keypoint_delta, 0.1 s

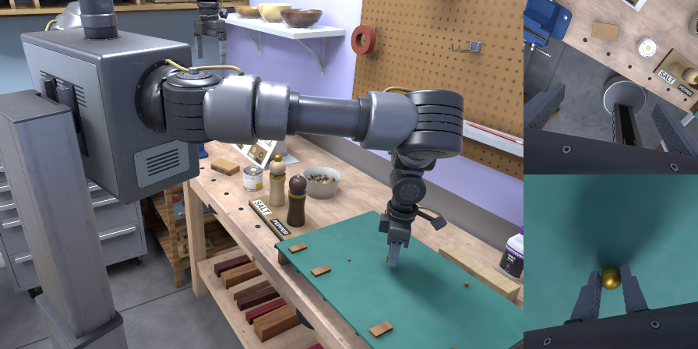R 332 634 792, 0 100 0, -30 0 -95, 25. L -170 258 1373, 0 100 0, 72 0 -69, 110. Base. Camera 725, 0 45 89, 100 -1 0

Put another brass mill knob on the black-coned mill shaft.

R490472512488501477511500523 L499500500 B500500500
